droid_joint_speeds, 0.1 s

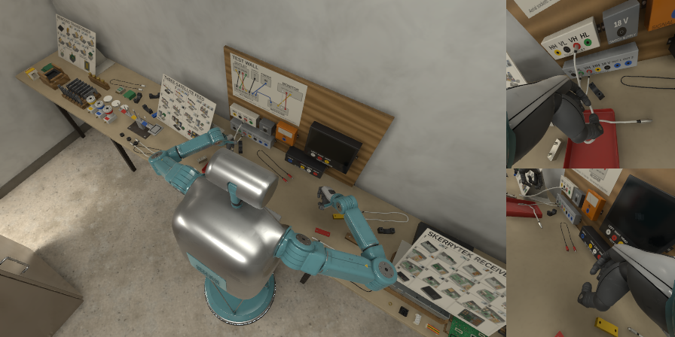R joints 54 67 -64 122 72 -48 24, 411 -197 179, -14 22 -96, 84 54 0, 11, tips 18 29 107, 17 66 108, 7 43 74. L joints 16 57 -18 119 40 -80 69, 440 332 142, -4 -29 -95, -86 -48 18, 10, tips 18 -29 106, 17 -65 107, 7 -43 74. Torso joints 366. Base. Camera -268 -274 1418, 45 30 -84, 56 -83 1

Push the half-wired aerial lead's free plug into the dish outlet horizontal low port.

[0.00, 0.00, 0.00, -0.01, 0.01, 0.00, -0.01, 0.89, 0.000, 0.000, 0.000, 0.000, 0.000, 0.000, 0.000, 0.000, 0.000, 0.10, -0.26, -0.58, -0.22, -0.38, 0.74, -1.06, 0.89, 0.000, 0.000, 0.000, 0.000, 0.000, 0.000, 0.000, 0.000, 0.000, 0.000, 0.000, 0.000, 0.00]
